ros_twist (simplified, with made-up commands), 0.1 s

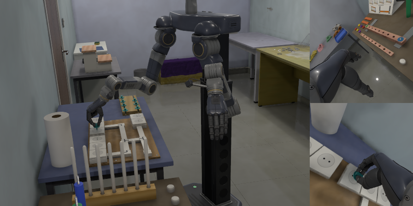R 562 -113 83, -1 0 -100, 96 -27 -1, 6, tips 16 35 123, 24 57 125, 6 56 125, -10 43 56, -22 42 51. L 268 538 215, 0 0 -100, -50 -87 0, 96, tips 15 12 123, 21 -106 124, 4 -106 125, -13 -107 122, -28 -104 102. Base. Camera 976 1588 772, -39 -86 -33, -90 43 -6

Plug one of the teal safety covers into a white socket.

right_twist: {linear: {x: -0.002, y: -0.002, z: -0.014}, angular: {x: -0.01, y: 0.01, z: 0.35}}
right_gripper: {position: 0.000}
right_thumb: {thumb_x: 0.000, thumb_y: 0.000, thumb_z: 0.000}
right_index: {index_x: 0.000, index_y: 0.000, index_z: 0.000}
right_middle: {middle_x: 0.000, middle_y: 0.000, middle_z: 0.000}
right_ring: {ring_x: 0.000, ring_y: 0.000, ring_z: 0.000}
right_little: {little_x: 0.000, little_y: 0.000, little_z: 0.000}
left_twist: {linear: {x: 0.000, y: 0.000, z: 0.000}, angular: {x: 0.00, y: 0.00, z: 0.00}}
left_gripper: {position: 0.096}
left_thumb: {thumb_x: 0.000, thumb_y: 0.000, thumb_z: 0.000}
left_index: {index_x: 0.000, index_y: 0.000, index_z: 0.000}
left_middle: {middle_x: 0.000, middle_y: 0.000, middle_z: 0.000}
left_ring: {ring_x: 0.000, ring_y: 0.000, ring_z: 0.000}
left_little: {little_x: 0.000, little_y: 0.000, little_z: 0.000}
cmd_vel: {linear: {x: 0.000, y: 0.000}, angular: {z: 0.00}}
